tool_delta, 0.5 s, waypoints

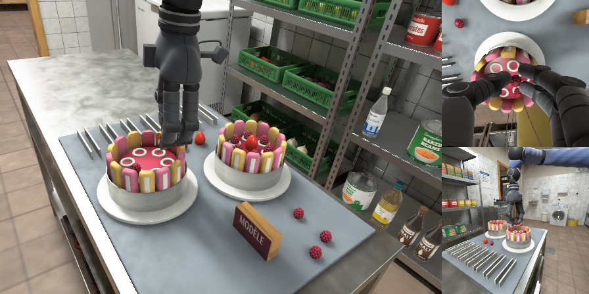R -64 289 471, -7 100 -1, 38 1 -92, 10, tips 0 -17 176, 15 13 177, -15 17 178. Base. Camera 434, 5 55 83, 100 -9 0

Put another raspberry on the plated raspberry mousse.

R434473507501498500490t500503498i500500501m500495498 B500500500
